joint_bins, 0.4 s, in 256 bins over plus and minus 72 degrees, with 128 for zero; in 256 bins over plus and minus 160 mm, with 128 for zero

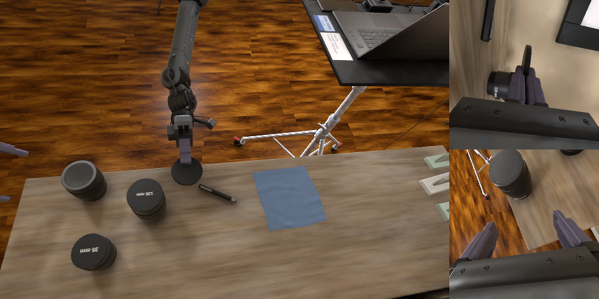R joints 55 33 -73 73 -57 8 -132, 525 -78 966, -1 63 -77, 95 -23 -20, 94. L joints -12 24 -24 81 31 19 -60, 504 313 926, 100 0 0, 0 0 100, 7. Torso joints 586. Camera 813 312 1515, -49 16 -86, 14 98 10

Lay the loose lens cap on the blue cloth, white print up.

128 128 128 128 128 128 128 255 125 122 138 129 118 131 161 0 128
